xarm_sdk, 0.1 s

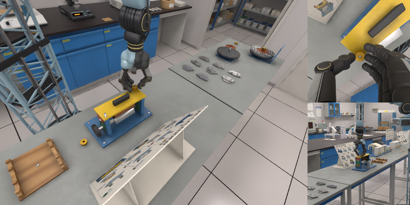R 547 -43 182, 1 0 -100, -98 -18 -1, 22, tips 0 -20 173, 30 21 177, 0 25 178, -30 21 177. Camera 700 -562 626, -8 70 -71, 97 20 9
arm.set_servo_cartesian([546.8, -43.3, 182.5, -179.5, -0.2, -79.8])
arm.set_gripper_position(125)
arm.move_thumb(0.0, -20.4, 173.4)
arm.move_index(30.3, 20.8, 176.7)
arm.move_middle(0.0, 25.3, 177.8)
arm.move_ring(-30.3, 20.9, 176.7)

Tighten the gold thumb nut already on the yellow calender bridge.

arm.set_servo_cartesian([546.9, -43.4, 182.5, -179.5, -0.2, -81.8])
arm.set_gripper_position(37)
arm.move_thumb(0.0, -14.4, 171.4)
arm.move_index(30.3, 16.8, 175.7)
arm.move_middle(0.0, 15.3, 175.8)
arm.move_ring(-30.3, 18.4, 176.0)
